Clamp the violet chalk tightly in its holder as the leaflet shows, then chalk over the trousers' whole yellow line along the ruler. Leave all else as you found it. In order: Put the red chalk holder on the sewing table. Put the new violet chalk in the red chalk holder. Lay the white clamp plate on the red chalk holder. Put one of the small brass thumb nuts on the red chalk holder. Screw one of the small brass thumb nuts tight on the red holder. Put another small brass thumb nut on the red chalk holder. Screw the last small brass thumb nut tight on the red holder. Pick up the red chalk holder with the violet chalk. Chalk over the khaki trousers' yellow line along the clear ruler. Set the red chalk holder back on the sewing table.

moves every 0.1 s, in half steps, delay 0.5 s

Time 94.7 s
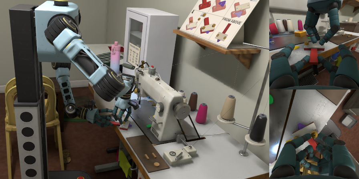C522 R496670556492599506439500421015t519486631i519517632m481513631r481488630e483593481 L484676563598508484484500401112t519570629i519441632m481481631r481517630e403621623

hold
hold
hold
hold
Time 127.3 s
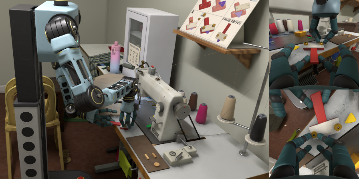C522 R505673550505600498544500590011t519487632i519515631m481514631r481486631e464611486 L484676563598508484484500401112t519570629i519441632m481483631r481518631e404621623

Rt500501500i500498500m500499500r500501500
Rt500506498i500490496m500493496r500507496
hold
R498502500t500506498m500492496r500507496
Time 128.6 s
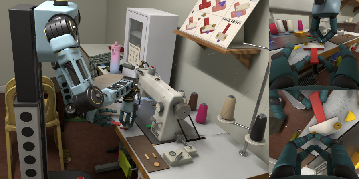C522 R505673550504600498552500585002t519491630i519509629m481506630r481494630e463612487 L484676563598508484484500401112t519570629i519441632m481483631r481518631e404621623

Rt500510496i500485493m500482490r500518490
Ri500483492m500481489r500519489
R496514498498506500500t500511495i500482491m500480488r500520488
R494514496498530500500t500512495i500481491m500479488r500521488
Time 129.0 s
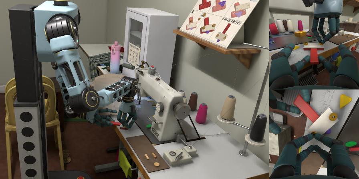C522 R504673549502600497582500557001t518491629i519508629m481505630r481494630e459614488 L484676563598508484484500401112t519570629i519441632m481483631r481518631e404621623

R490514495498558500500i500480490m500478487r500522487
R486514495496578500500t500514494i500479489m500477486r500523486
R484514495496586500500t500514493i500478488m500476485r500524485e468516520
R484514497496588500500t500515493i500477487m500475484r500525484e468516522
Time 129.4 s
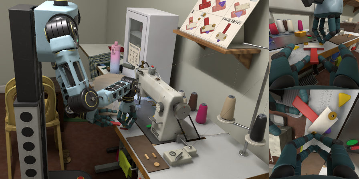C522 R503673549502600497583500556001t518491629i519508629m481505630r481494630e458614488 L484676563598508484484500401112t519570629i519441632m481483631r481518631e404621623

R484514499498584500500t500516492i500476486m500474482r500526483
R488514499498560500500
Rt500517491i500474484m500472480r500528481
hold
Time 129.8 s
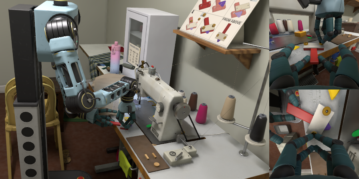C522 R502673548501600496598500520001t518491629i519508629m481505630r481495630e454617491 L484676563598508484484500401112t519570629i519441632m481483631r481518631e404621623

Rt500519490i500472482m500470479r500530479
hold
Rt500520489i500470481m500469477r500531477
R496514500496516502500t500521489i500469480m500468476r500532476
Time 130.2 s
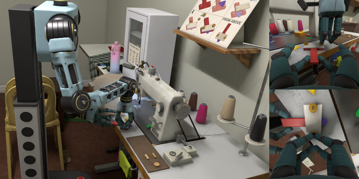C522 R500674548500600496598500482001t518491629i519508629m481505630r481495630e450619493 L484676563598508484484500401112t519570629i519441632m481483631r481518631e404621623

R492514501496544502500
R488514503498568502500
R486514505498582502500
R488514505498586502500
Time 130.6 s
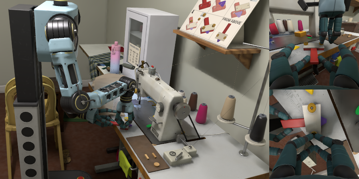C522 R500674548500600496598500481001t518491629i519508629m481504630r481495630e450619493 L484676563598508484484500401112t519570629i519441632m481483631r481518631e404621623

R487514507498588502500
R489514507498574502500
R494514504498546504500
hold
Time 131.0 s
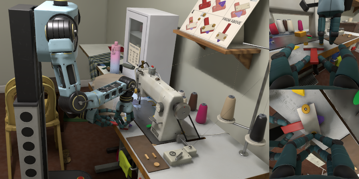C522 R499673549498600497587500451001t519491629i519508629m481504630r481495630e445620497 L484676563598508484484500401112t519570629i519441632m481483631r481518631e404621623

hold
hold
R496514504498530502500
R493514508498558502500e482502527
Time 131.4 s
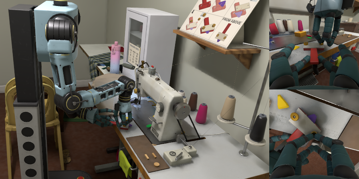C522 R497674550497600498558500419001t519491629i519508629m481504630r481495630e440622503 L484676563598508484484500401112t519570629i519441632m481483631r481518631e404621623

R493514510498580502500e475502538
R495514512498586504500e475502544
R497514512498588504500
R497514512500584504500
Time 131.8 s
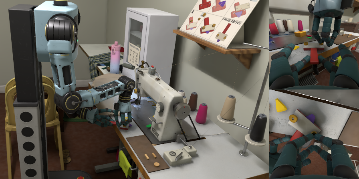C522 R497673550496600498555501417001t519491629i519508629m481504630r481495630e440622503 L484676563598508484484500401112t519570629i519441632m481483631r481518631e404621623

R499514508500560502500
hold
R498514500
hold
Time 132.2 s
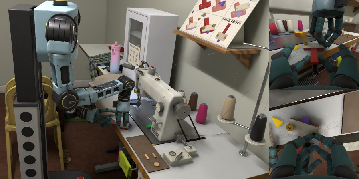C522 R496673552496600500514500401001t519491629i519508629m481504630r481495630e436622509 L484676563598508484484500401112t519570629i519441632m481483631r481518631e404621623

hold
R500514502500530504500
R502514506500554504500
R502514506500552504500
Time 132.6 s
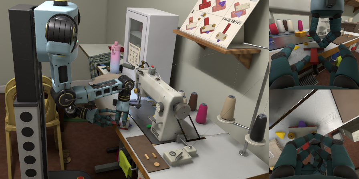C522 R496673553496600501482501402001t518491629i519508629m481504630r481495630e432622515 L484676563598508484484500401112t519570629i519441632m481483631r481518631e404621623

hold
hold
hold
hold
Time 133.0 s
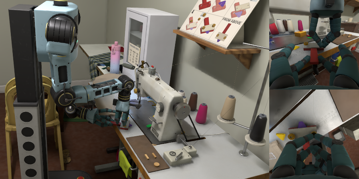C522 R496673554496600502468501405001t518491629i519508629m481504630r481495630e431621518 L484676563598508484484500401112t519570629i519441632m481483631r481518631e404621623

R498508498t501519490i500472482m500471479r500529479
R498504498t500509495i500484492m500485490r500515490
R498498498t500498500i500501500m500504499r500497499
R498494498500492502500t500493502i500507502m500511501r500490501
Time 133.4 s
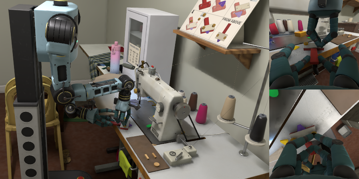C522 R497673555496600502457500410001t518491629i519508629m481504630r481495630e430621520 L484676563598508484484500401112t519570629i519441632m481483631r481518631e404621623

R497492492500452500500t500493503i500509503e516504467
R497492486500406500500e530508440
R497496480500374500500t500498501i500504501r500496501e544506423
R500500478500360502500i500501500
R506500478500356502500
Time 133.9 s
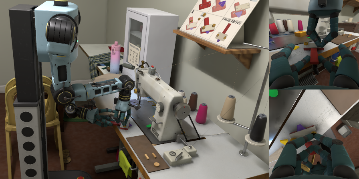C522 R497673554495600502457500410001t518490629i519508629m481507629r481493629e430621520 L484676563598508484484500401112t519570629i519441632m481483631r481518631e403621623

R510500479500354502500
R513500483502354502500
R515500487502354502500
R519500491502356500500
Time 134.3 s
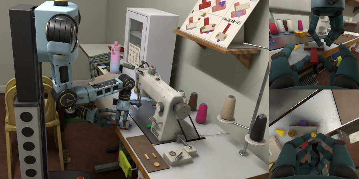C522 R496672552496600499510499400016t518484632i519516631m481515631r481485631e436622509 L484676563598508484484500401112t519570629i519441632m481483631r481518631e403621623

R520500495500356500500
R522504500500356500500
R520506503500364500500e561470462
R512506505500404502500
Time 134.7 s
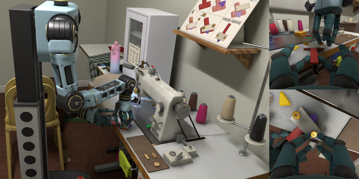C522 R498672549497600495576499435015t518484632i519516631m481515631r481485631e444621500 L484676563598508484484500401112t519570629i519441632m481483631r481518631e403621623

R506502502500450502500
hold
R498498500502496500500
hold
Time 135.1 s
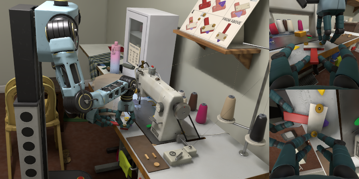C522 R502673548502600495596500527015t518484632i519516631m481515631r481485631e456616489 L484676563598508484484500401112t519570629i519441632m481483631r481518631e404621623

hold
hold
R498500502
hold
